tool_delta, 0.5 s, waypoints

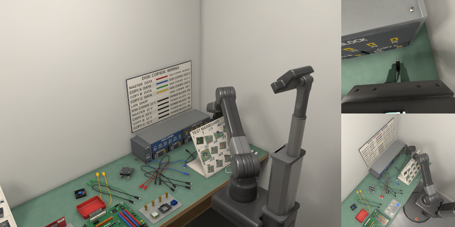R 263 1128 1968, -22 92 32, 83 1 55, 10. Base. Camera 1189, -2 44 90, 100 4 0

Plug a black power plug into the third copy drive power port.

R516514528505504488490 B500500500
